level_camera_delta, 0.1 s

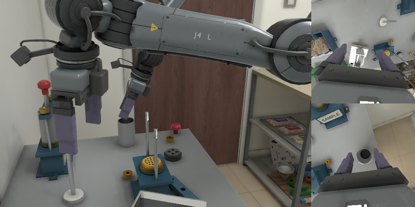R -108 370 927, -43 90 -3, -6 0 100, 61. L -132 228 477, -6 99 8, 20 -7 98, 94. Camera 496, 0 35 94, 100 1 0

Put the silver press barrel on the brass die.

R500515499500500500512 L500500500
